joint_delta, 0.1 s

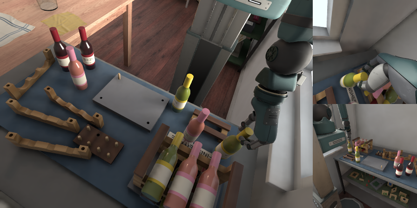R joints -29 48 112 -6 -2, 497 260 1007, -16 -11 -98, 85 50 -19, 15, tips 12 27 124, 22 59 126, 6 54 125. Torso joints 870. Base. Camera 839 97 1427, -56 -19 -81, -49 86 13

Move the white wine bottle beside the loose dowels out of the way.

R497501495509478485t503518495i498483493m500495498 B500500500
